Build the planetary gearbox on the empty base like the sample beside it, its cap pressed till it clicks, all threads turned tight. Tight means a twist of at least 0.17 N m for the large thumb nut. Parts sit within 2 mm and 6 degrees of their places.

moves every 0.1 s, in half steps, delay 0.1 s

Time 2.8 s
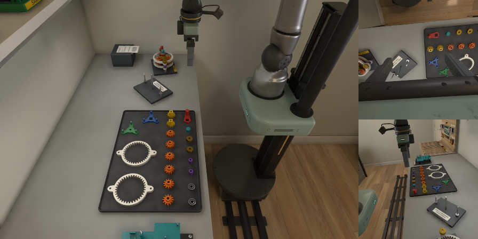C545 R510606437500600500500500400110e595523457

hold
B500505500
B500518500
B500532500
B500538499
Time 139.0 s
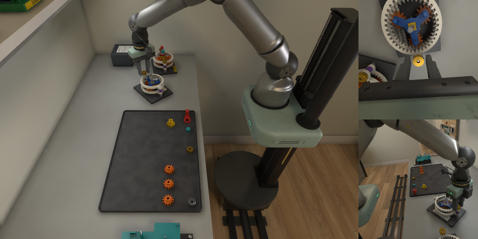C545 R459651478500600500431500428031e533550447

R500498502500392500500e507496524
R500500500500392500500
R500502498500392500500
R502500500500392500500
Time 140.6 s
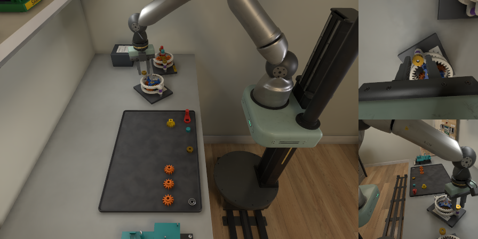C545 R459651478500600500597500523023e538550467

R500500500500500500500
hold
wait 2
R500500500500542500500
R500500500500584500500
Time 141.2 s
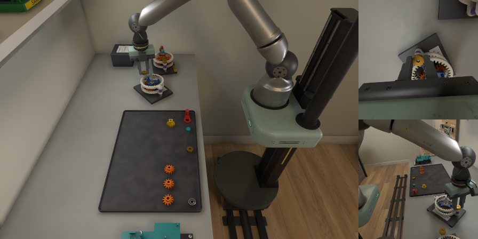C545 R459651478500600500599500510023e538550466

R500500500500596500500
R500500500500596500500
R500500500500596500500
R502500500500596500500
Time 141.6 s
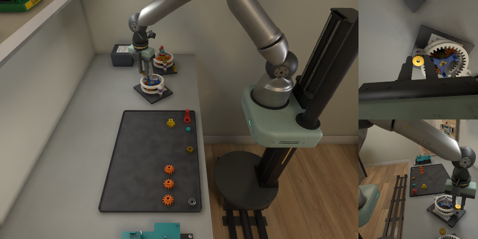C545 R459651478500600500580500440023e537549461

R502500500500596498500
R502500500500592498500
R502500500500568500500
R502500500500544500500
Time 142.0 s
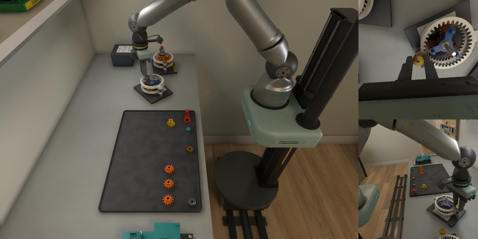C545 R459651479500600500527500404023e535549456

R502500500500534500500
R502500500500532500500e495502484
R502500500500530498500
R502500500500536498500
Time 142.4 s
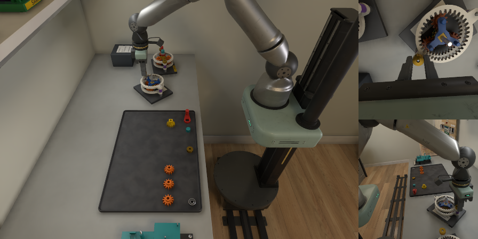C545 R459651479500600500502500400023e535550452

R502500500500560500500
R502500500500584500500
R502500498500592500500
R502500498500596500500
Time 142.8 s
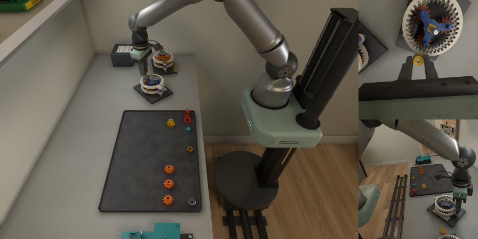C545 R459651479500600500447500415023e533550448

R502500498498596500500
R502500498498592500500
R500500500500574500500
R500500502500552500500
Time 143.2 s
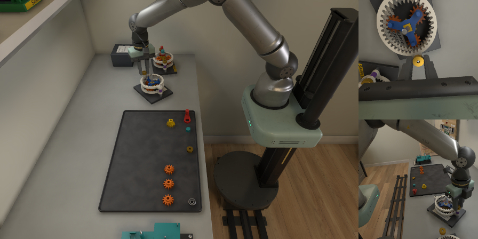C545 R459651478500600500406500467022e532551443

R500500502500544500500
R500500500500496500500
hold
hold
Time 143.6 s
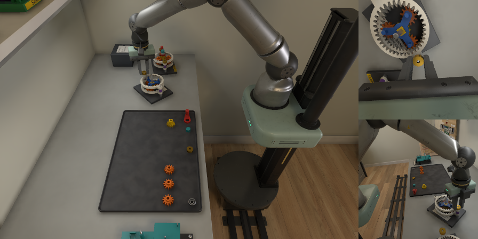C545 R459651478500600500403500474022e532552442

hold
hold
R500500500500516500500
R500500500500532500500
R500500500500538500500
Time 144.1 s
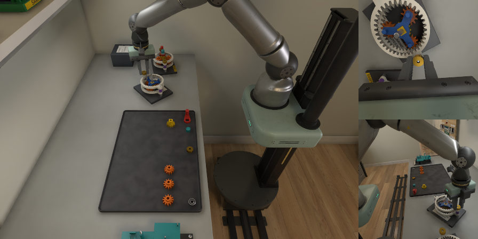C545 R459651478500600500402500481022e531552442

R500500500500538500500
R500500500500526500500
hold
hold
